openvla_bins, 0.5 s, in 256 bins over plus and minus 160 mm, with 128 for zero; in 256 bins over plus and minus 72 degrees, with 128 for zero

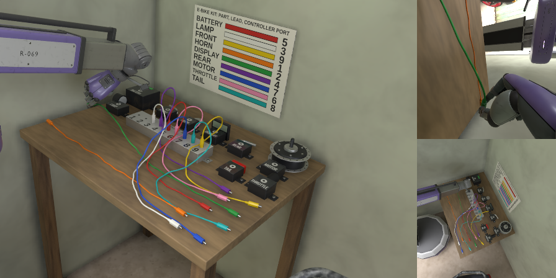R -386 -120 1338, -57 37 73, -54 50 -68, 0, tips 15 38 122, 16 61 122, 7 32 72, -8 28 64, -17 31 56. Base. Camera 663, 9 -87 -48

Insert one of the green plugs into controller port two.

175 83 112 120 128 73 1 129 135 123 129 122 125 128 128 128 127 129 128 128 128 128 128 128 128
